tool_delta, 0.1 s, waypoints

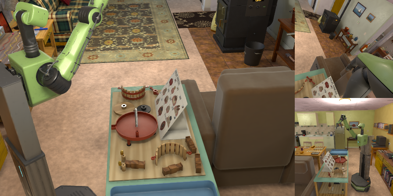R -110 473 1640, 0 100 0, 75 0 66, 72, tips 15 -12 123, 15 106 124, 6 44 75, -10 40 66. Base. Camera 1292, -1 57 82, 100 1 0

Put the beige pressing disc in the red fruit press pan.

R500500499500500500499t500500500i500500500m500500500r500500501 B500500579
